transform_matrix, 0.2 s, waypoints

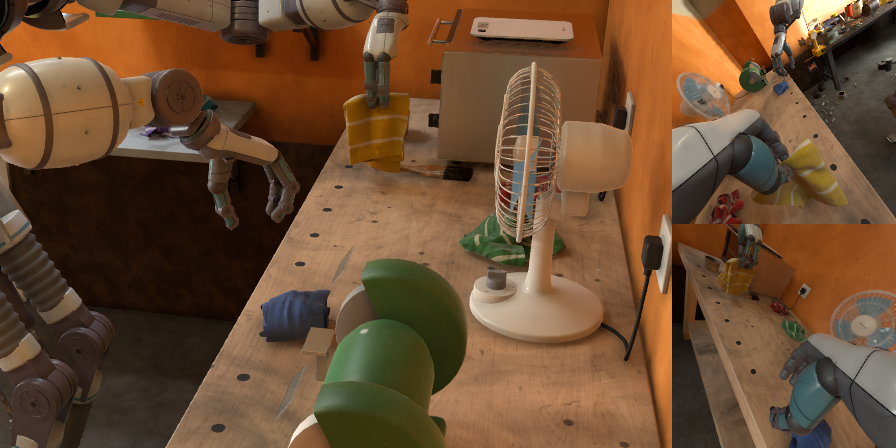R 572 -248 992, 6 5 -100, 82 57 8, 50, tips 22 23 153, 30 93 155, 6 93 154. L 697 259 1036, 0 0 -100, -7 100 0, 0, tips 22 -51 152, 29 -70 154, 6 -71 153. Base. Camera 956 -1598 1614, -16 89 -42, 98 18 1
right matrix: -0.573 0.817 0.064 0.572 0.820 0.570 0.053 -0.248 0.007 0.083 -0.996 0.992; gripper: 0.050; thumb: 0.022 0.023 0.153; index: 0.030 0.093 0.155; middle: 0.006 0.093 0.154
left matrix: -0.997 -0.073 -0.001 0.697 -0.073 0.997 0.000 0.259 0.001 0.000 -1.000 1.036; gripper: 0.000; thumb: 0.022 -0.051 0.152; index: 0.029 -0.070 0.154; middle: 0.006 -0.071 0.153
base: 0.000 0.000 0.000

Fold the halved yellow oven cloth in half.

right gripper: 0.049; index: 0.030 0.093 0.154
left thumb: 0.023 -0.056 0.150; index: 0.029 -0.064 0.152
